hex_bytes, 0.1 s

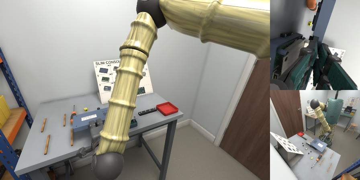R -170 379 423, -42 19 89, -9 -98 16, 6. Base. Camera 472, 0 44 90, 100 -1 0

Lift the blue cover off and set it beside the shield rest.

9417EE80080F7FD80DFFF800800800
